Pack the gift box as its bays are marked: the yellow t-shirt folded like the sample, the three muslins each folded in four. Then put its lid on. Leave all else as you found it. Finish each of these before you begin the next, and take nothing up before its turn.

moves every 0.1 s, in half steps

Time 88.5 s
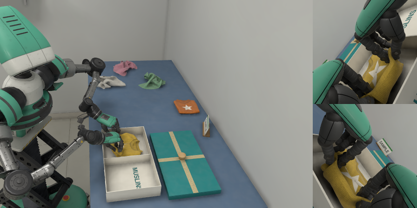C531 R460731520525596514570472566001t516538625i522553627m504554625r487547621l472549609e384700427 L455730543530596499409528532002t516463625i522446627m503446626r488457619l473451609e415675635

R514476503499500497500 L516476504501500498500
R520468504500500496500 L520468506502500496500
R520468506500500496500 L518468505502500496500
R518468505500502496500 L518468505502500496500
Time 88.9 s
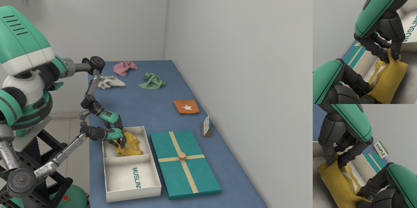C531 R464725522528595514569470566001t516538625i522553627m504554625r487547621l472549609e387699428 L459724543531595500410530532002t516463624i522446627m503446626r488457619l473451609e415673636

R519468503500502496500e519486503 L520468506500500496500
R519468503502500496500 L520468504
R520468504502500496500 L520468504501500498500
R520464504 L520464504501500498500
